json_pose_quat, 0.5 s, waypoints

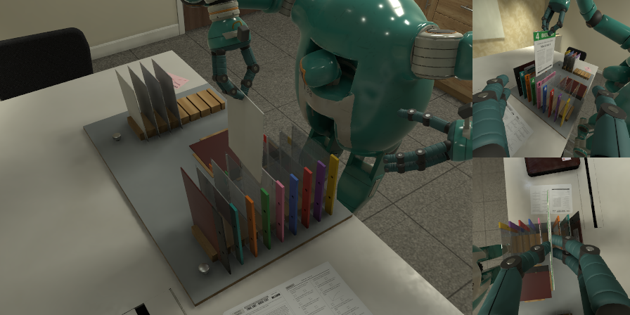R 491 51 438, 10 42 -90, 98 -19 2, 0, tips 0 -7 144, 12 6 146, -12 6 145. L 328 334 404, 40 -87 -27, -89 -44 9, 126, tips 0 75 145, 12 -74 147, -12 -74 147. Base. Camera 992 632 947, -48 -57 -67, -76 65 0
{"right": {"position": [0.491, 0.051, 0.438], "rotation": [0.133, -0.752, -0.621, -0.178], "gripper": 0.000, "thumb": [0.000, -0.007, 0.144], "index": [0.012, 0.006, 0.146], "middle": [-0.012, 0.006, 0.145]}, "left": {"position": [0.328, 0.334, 0.404], "rotation": [0.348, 0.690, -0.398, 0.494], "gripper": 0.126, "thumb": [0.000, 0.075, 0.145], "index": [0.012, -0.074, 0.147], "middle": [-0.012, -0.074, 0.147]}, "base": [0.000, 0.000, 0.000]}

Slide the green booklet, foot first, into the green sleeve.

{"right": {"position": [0.503, 0.057, 0.431], "rotation": [0.134, -0.752, -0.621, -0.176], "thumb": [0.000, 0.018, 0.129], "index": [0.012, -0.016, 0.134], "middle": [-0.012, -0.013, 0.135]}, "left": {"position": [0.328, 0.335, 0.403], "rotation": [0.348, 0.691, -0.398, 0.493]}}
